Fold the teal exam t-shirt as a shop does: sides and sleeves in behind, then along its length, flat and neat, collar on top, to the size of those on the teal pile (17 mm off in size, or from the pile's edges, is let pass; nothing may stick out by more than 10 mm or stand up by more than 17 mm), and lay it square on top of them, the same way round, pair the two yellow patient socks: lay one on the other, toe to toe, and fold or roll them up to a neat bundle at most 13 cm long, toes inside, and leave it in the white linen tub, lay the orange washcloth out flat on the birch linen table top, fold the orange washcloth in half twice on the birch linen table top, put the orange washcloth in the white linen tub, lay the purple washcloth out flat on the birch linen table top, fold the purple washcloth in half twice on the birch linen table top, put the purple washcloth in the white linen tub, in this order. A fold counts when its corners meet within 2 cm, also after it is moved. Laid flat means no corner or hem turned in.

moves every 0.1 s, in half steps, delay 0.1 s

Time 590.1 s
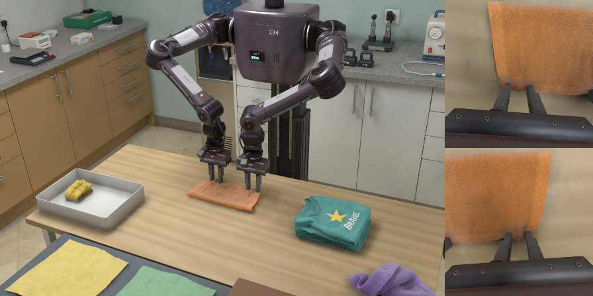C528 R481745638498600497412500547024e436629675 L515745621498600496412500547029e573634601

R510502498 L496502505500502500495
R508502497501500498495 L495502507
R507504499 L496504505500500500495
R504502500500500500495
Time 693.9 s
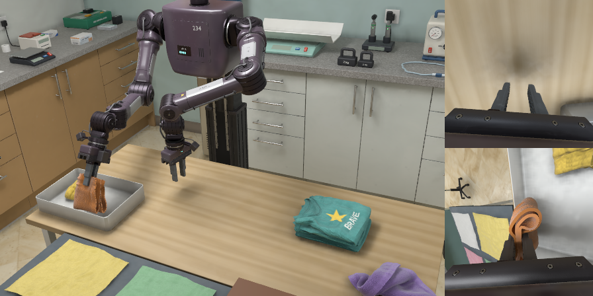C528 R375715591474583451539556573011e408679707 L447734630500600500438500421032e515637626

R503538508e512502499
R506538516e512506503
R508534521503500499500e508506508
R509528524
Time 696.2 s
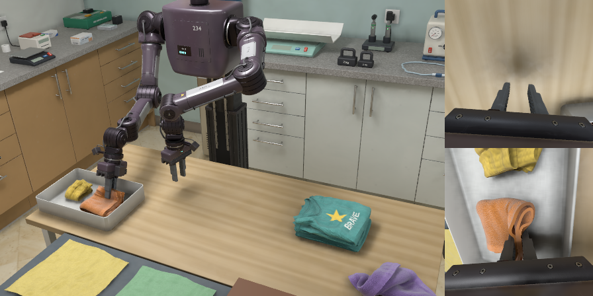C528 R385740611482593467543538582011e413687718 L447734630500600500438500421032e515637626

R500490504487502505500
R502486505481500509500
R502484505477500512500
R501484507477500514500e507516538
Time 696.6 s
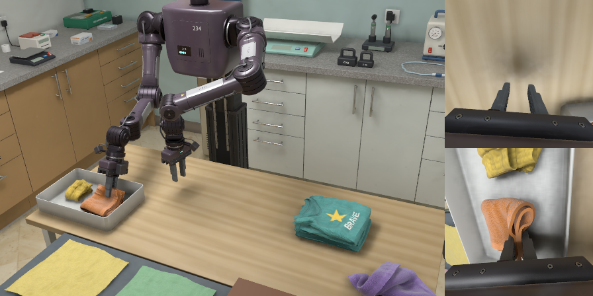C528 R385738611478589459542546578011e414689723 L447734630500600500438500421032e515637626

R501486507477500514500e508514536
R502488505478500510500
R502490505483500510500
R501494503489500506500
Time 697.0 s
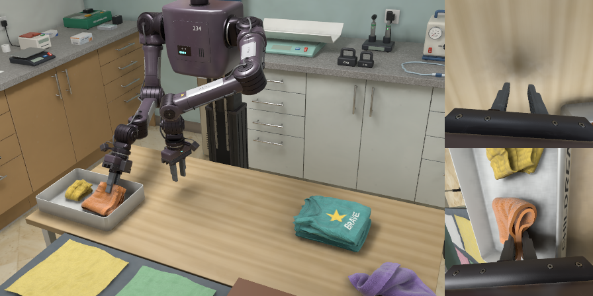C528 R386735612471578445537562569011e415693731 L447734630500600500438500421032e515637626

R502496501
R501498503497500501500
R501498503
hold
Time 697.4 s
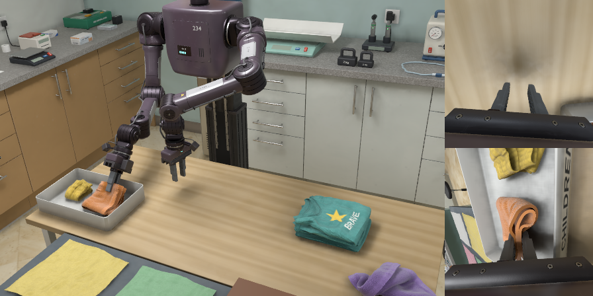C528 R386735612469575441536567566011e415693734 L447734630500600500438500421032e515637626

hold
hold
R499498502
hold
R498498504
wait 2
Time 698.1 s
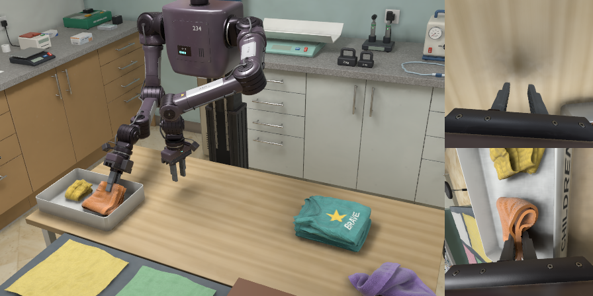C528 R386735612468575441535567566011e415693734 L447734630500600500438500421032e515637626

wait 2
R498496499499500502515
R497494497500500500500
R497492497
R499492497
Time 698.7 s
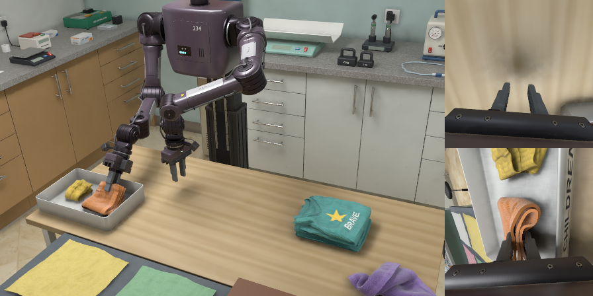C528 R385734612469575442536566566025e415693733 L447734630500600500438500421032e515637626

hold
hold
R499498502
hold
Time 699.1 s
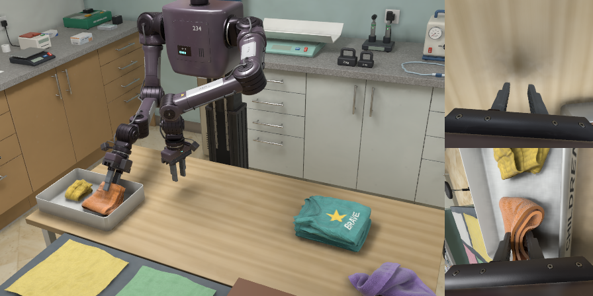C528 R385734611469575441535567566026e415693733 L447734630500600500438500421032e515637626

hold
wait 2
R505492509
R509486515503500499500
R511482520
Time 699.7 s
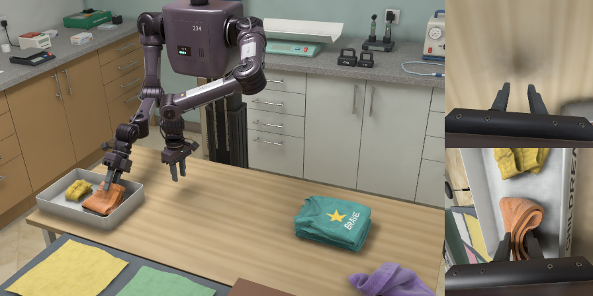C528 R385733612469575441535567566026e415693733 L447734630500600500438500421032e515637626

R512478523503500499500
R512476523503500497500
R512472523503500497500
R511468524504500500500
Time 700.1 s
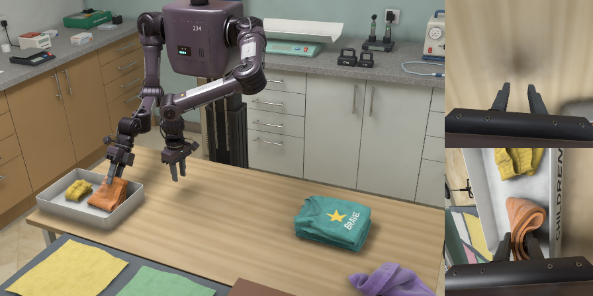C528 R388729615469576443536565567026e414694736 L447734630500600500438500421032e515637626

R511466524505500498500
R513466525503500497500
R512466527503500497500
R510468528505500498500
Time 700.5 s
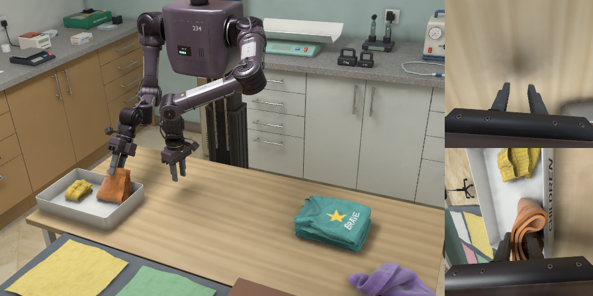C528 R391722621471579446537562569026e411694738 L447734630500600500438500421032e515637626

R508468527
R506468527503500499500
R506470527503500497500
R505472524503500497500
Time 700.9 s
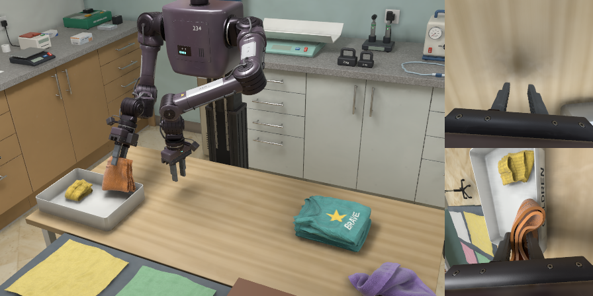C528 R392715627472581448538559571026e405693740 L447734630500600500438500421032e515637626

R505476524503500499500
R504478521503500499500
R501482518503500499500
R501490512
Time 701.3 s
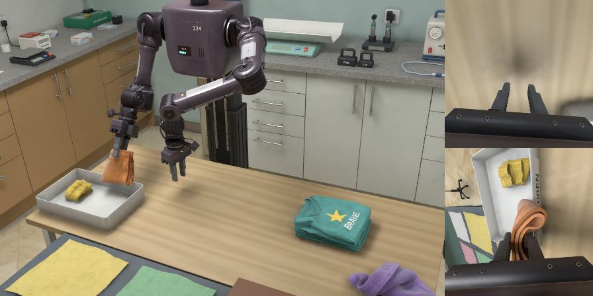C528 R393710631473582450539557572026e400692742 L447734630500600500438500421032e515637626

hold
R502498501
hold
hold
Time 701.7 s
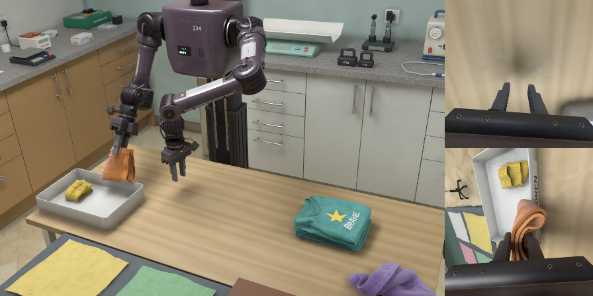C528 R393709632473583450539556573026e399692742 L447734630500600500438500421032e515637626

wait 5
R501498503500500500495
hold
hold
hold
R501498503500500500495
hold
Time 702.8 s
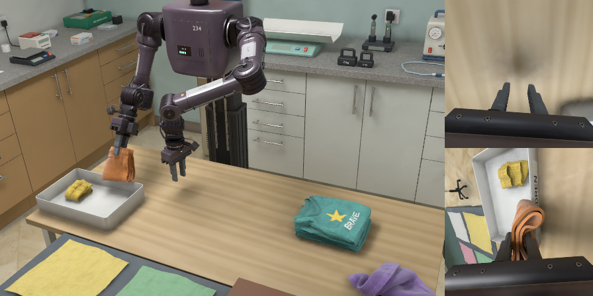C528 R394709632473583450539556573021e399692742 L447734630500600500438500421032e515637626

R499498502500500500495
hold
R501498503500500500496
hold
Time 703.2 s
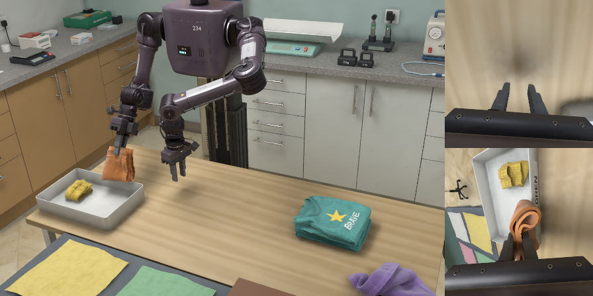C528 R393709632473583450539556573013e399692742 L447734630500600500438500421032e515637626

R501498503500500500497
hold
R502498501500502500497
R502498501500502500504
R501498503500500500500
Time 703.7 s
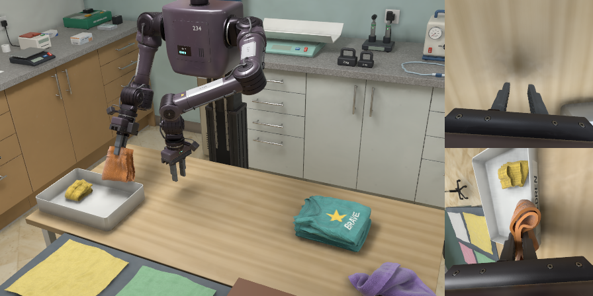C528 R394709632473583451539556573011e399692742 L447734630500600500438500421032e515637626

hold
hold
hold
hold
hold
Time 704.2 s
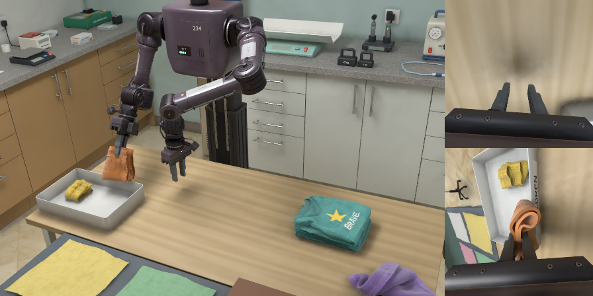C528 R394709632473583451539556573011e399692742 L447734630500600500438500421032e515637626

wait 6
R496492494
R494486484497500501500
R494482480495500502500
R494482478495500502500
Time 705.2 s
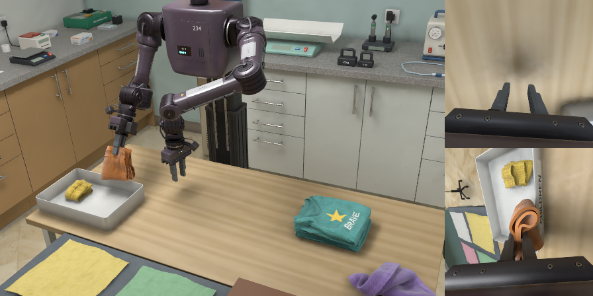C528 R392707630473582450539557572011e399692740 L447734630500600500438500421032e515637626

R492482474495500502500
R490484472495500502500
R489490469494500504500
R487496466494500504500e527498473
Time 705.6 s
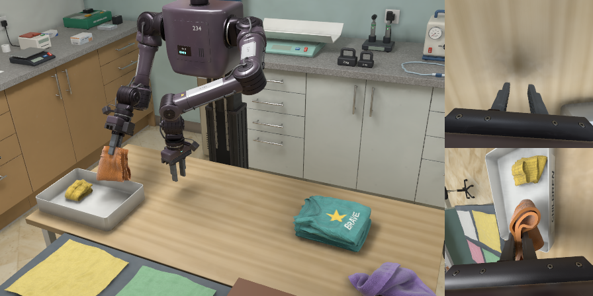C528 R390704624471580447538561570011e400691736 L447734630500600500438500421032e515637626

R485500465492500503500
R484500462492500503500
R482504462494500504500
R481504459494500504500
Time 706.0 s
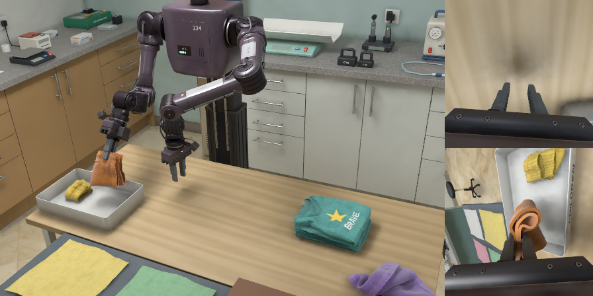C528 R387704615470576443536565567011e405691731 L447734630500600500438500421032e515637626

R479506458492500503500
R480508461492500503500
R481510463491500505500
R481512463491500505500
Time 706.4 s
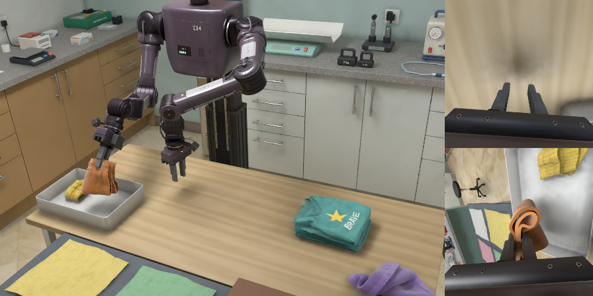C528 R382706605468573440534568564011e409689725 L447734630500600500438500421032e515637626

R480516465492500503500
R480520465
R481528468495500502500e513488471
R484530471494500504500
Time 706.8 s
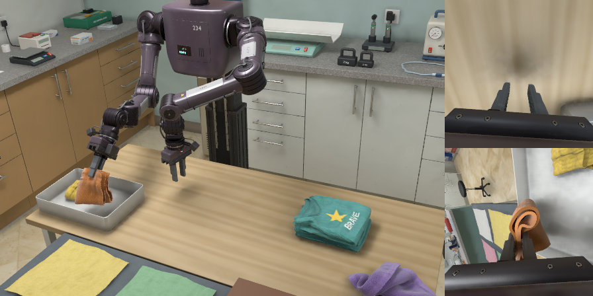C528 R378711597466570437533572561011e411688720 L447734630500600500438500421032e515637626

R489532480494500504500
R493532491495500502500
R497532501492500503500
R504532511491500505500
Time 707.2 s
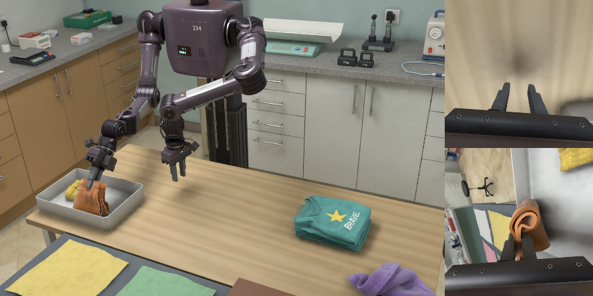C528 R375719592465567434532574559010e412686717 L447734630500600500438500421032e515637626

R506530516491500505500
R507524518491500505500
R510518522491500505500
R510514522492500503500
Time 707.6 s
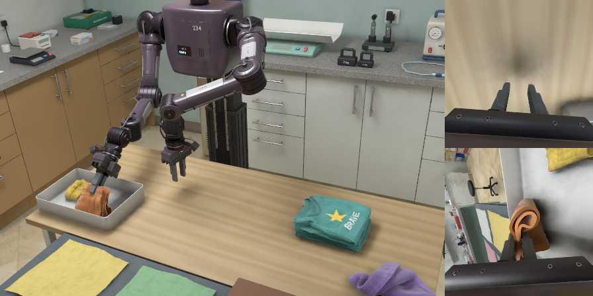C528 R377725595463562431529579554010e413689722 L447734630500600500438500421032e515637626

R510510522492500503500
R511508520494500504500
R507502514
hold
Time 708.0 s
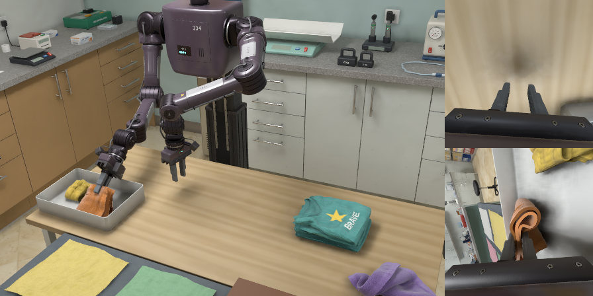C528 R379728600462558428527582551010e415691728 L447734630500600500438500421032e515637626

hold
hold
R502498505497500501500
R503500508
hold
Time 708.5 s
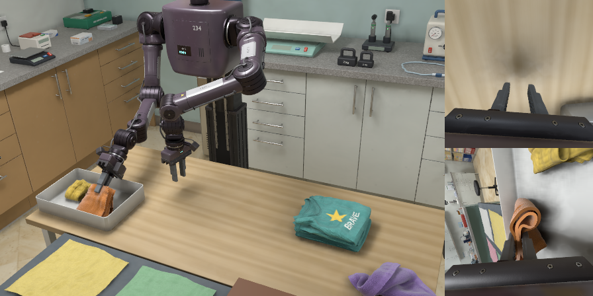C528 R380728600461557428527582551010e415692729 L447734630500600500438500421032e515637626

R500498504
hold
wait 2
R501500503506500496500
R501504503515502491500
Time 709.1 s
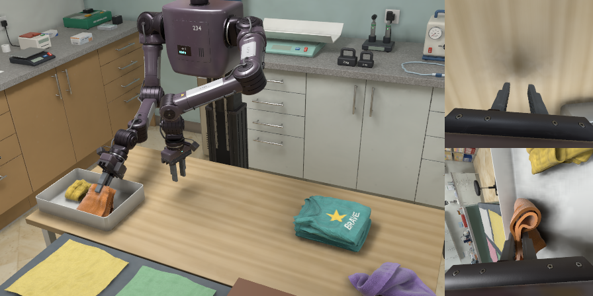C528 R380728601461557428527582551010e415692729 L447734630500600500438500421032e515637626

R501510503520502489500
R501514503525500487500
R503520508529500484500
R505524513530500482500
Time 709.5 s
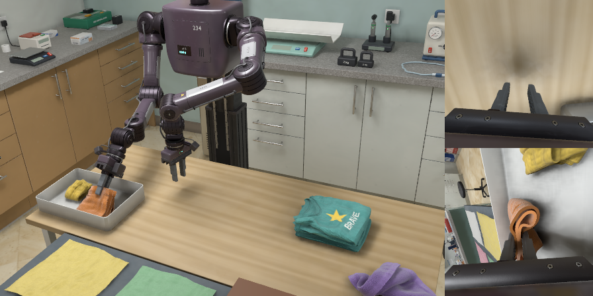C528 R380731601466570437533571562011e414690724 L447734630500600500438500421032e515637626

R508526517529500484500
R508522517528500486500
R508520517525500487500
R507516514520500489500
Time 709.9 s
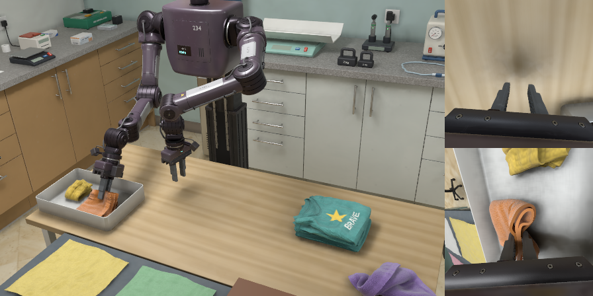C528 R381736603475585454541552575010e413686717 L447734630500600500438500421032e515637626

R504510511511500494500
hold
R501498503501500498500
hold
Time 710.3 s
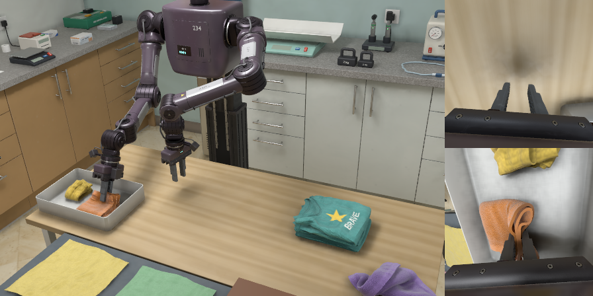C528 R382739605479590462543543579011e413685714 L447734630500600500438500421032e515637626

hold
R498498504
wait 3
R501500507
R504500511499500502500
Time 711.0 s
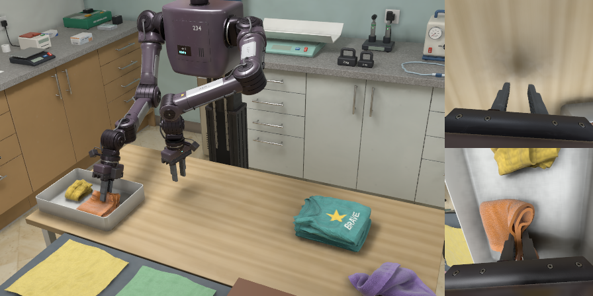C528 R382739605480590462543543579010e413685714 L447734630500600500438500421032e515637626

R506502516
R507502518497500501500
R508502517
R508504517497498501500e511506509
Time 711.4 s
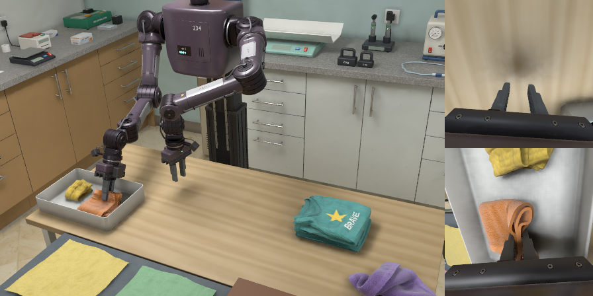C528 R383739607479589461543545579011e414687718 L447734630500600500438500421032e515637626

R506502516
R505502513499500502500
hold
R500500504
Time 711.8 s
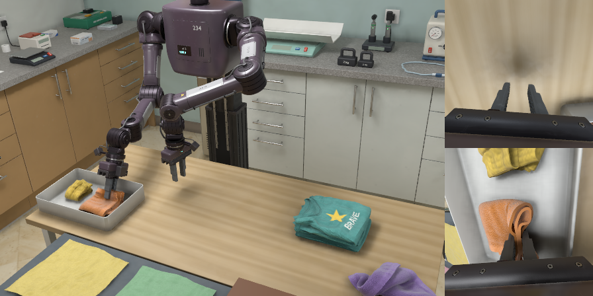C528 R385740610478588459541547578011e415689721 L447734630500600500438500421032e515637626

hold
hold
R497488497
R495474491501500498500
R492466488
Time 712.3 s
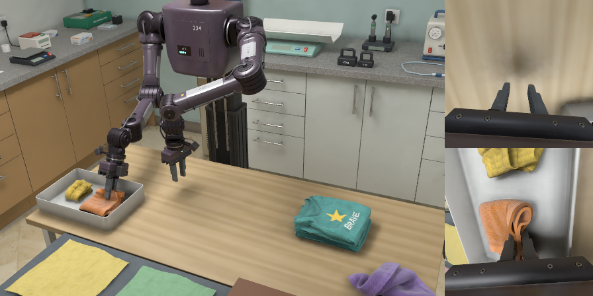C528 R384739610477588459541547578011e415688721 L447734630500600500438500421032e515637626

R491462485
R492462488
R494458489500498500500
R493452491504494502500
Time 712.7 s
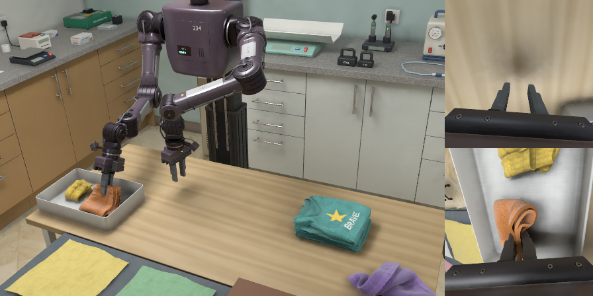C528 R383732606478589459542546578010e413687717 L447734630500600500438500421032e515637626

R491448490505492502500
R491444492505490502500
R492444492505488502500
R495452496507486505500
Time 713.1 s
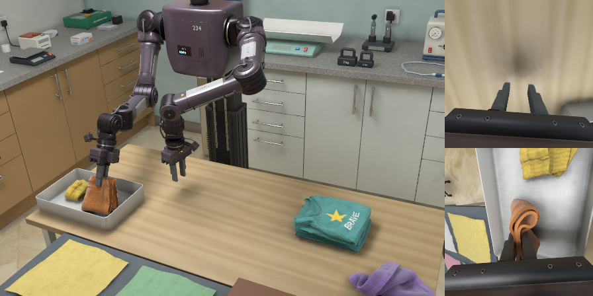C528 R381721604479589460537545582010e410684713 L447734630500600500438500421032e515637626

R498462499507484505500
R499470502506480507500
R498476504507476509500
R498478504507474509500
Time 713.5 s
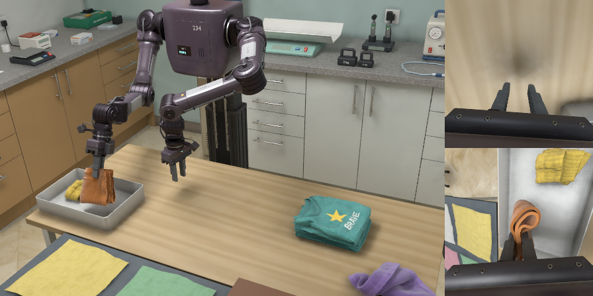C528 R380712603480590462525542587010e407682711 L447734630500600500438500421032e515637626

R500478504507472509500
R500480504506472511500
R500482504506472511500
R500484504507470509500
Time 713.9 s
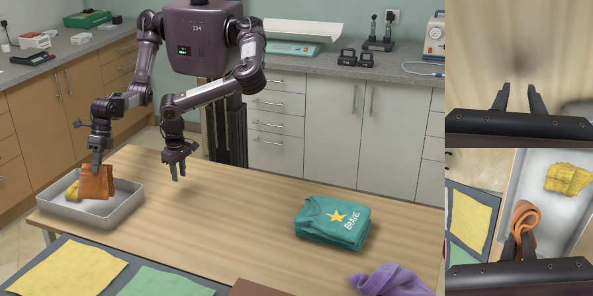C528 R380708603481591463503538592010e405681710 L447734630500600500438500421032e515637626

R499484506509470510500
R501486507508470512500
R500488504506470511500
R500492504506470511500
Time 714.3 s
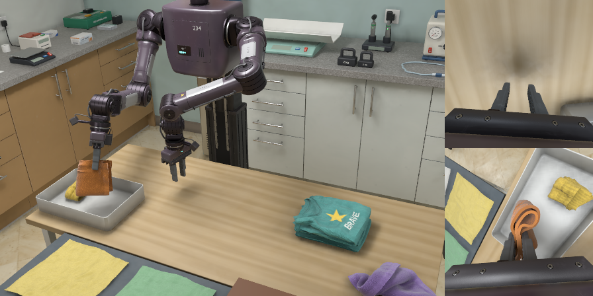C528 R380705604481591464479532592010e404680710 L447734630500600500438500421032e515637626

R500492504508470512500
R498492504508468512500
R498494504506468511500
R501496503505468513500
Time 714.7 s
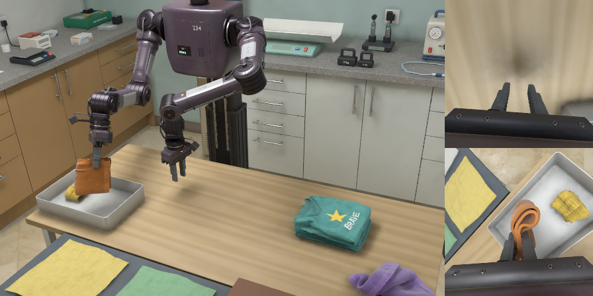C528 R380703604481592465456524586010e404680709 L447734630500600500438500421032e515637626

R501496503507468514500
R498494504508468512500
R498494504506468511500
R501496503505466513500
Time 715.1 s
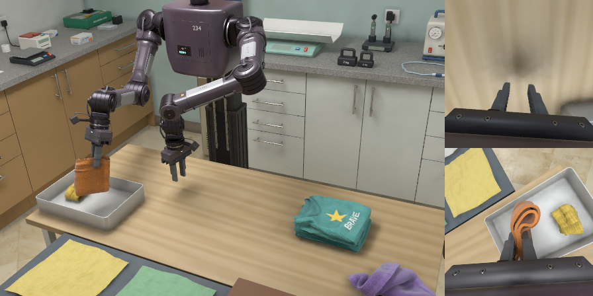C528 R380703604481592465435515574010e403679709 L447734630500600500438500421032e515637626

R501496503505466513500
R498496504506468511500
R498496504506470511500
R501496503503480508500
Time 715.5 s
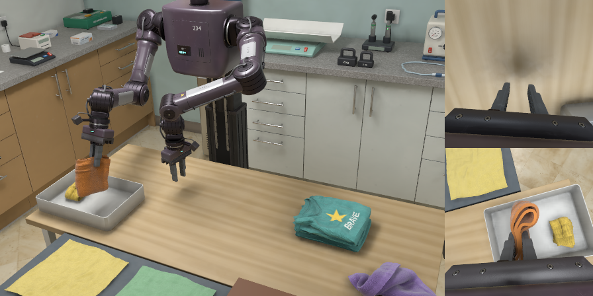C528 R380702604481592464417505556010e402679709 L447734630500600500438500421032e515637626

hold
hold
hold
R501498503504486506500
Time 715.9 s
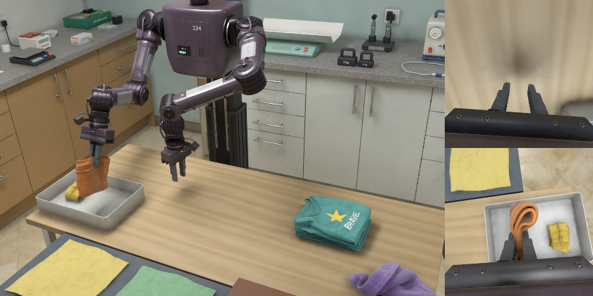C528 R380702604481591464413502549010e402679709 L447734630500600500438500421032e515637626

R499498502506472511500e498496495
R499496502508468512500
R500498504508468512500
R500496504505466513500
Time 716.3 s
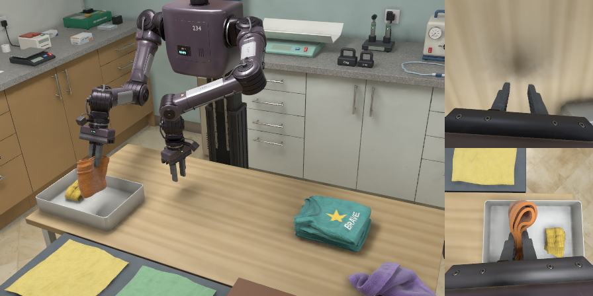C528 R380702604482592465406494534010e402678708 L447734630500600500438500421032e515637626

R500498504505468513500
R499498502505470513500e484484487
R500498500505468513500
R499498502505468513500e481482488
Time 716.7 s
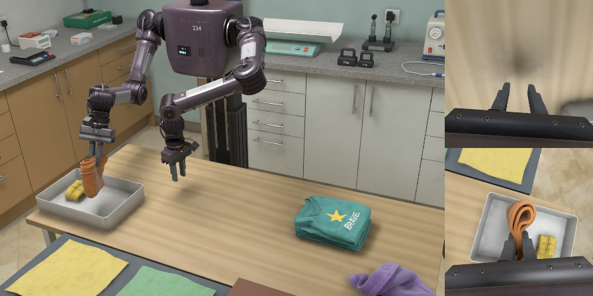C528 R379702604481592465402485514010e400677707 L447734630500600500438500421032e515637626

R501500503505470513500
R499498502505472513500e476480490
R499498502505472513500
R497498501504470515500e469478491
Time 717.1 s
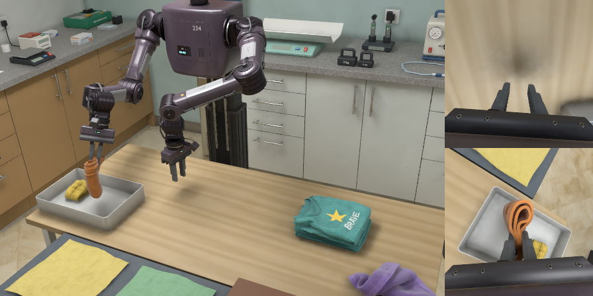C528 R379702604480591464404473488010e396674706 L447734630500600500438500421032e515637626

R498498499503470514500
R497500501503472512500e470478493
R499500502503474512500
R499498502505474513500e470474493
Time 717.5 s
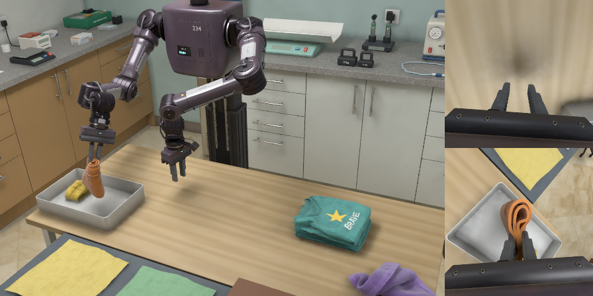C528 R379702603478590461413465467010e391671705 L447734630500600500438500421032e515637626

R500498500506474511500
R498498499504476511500
R498500499501476512500e474480500
R500498500501476512500e470474498
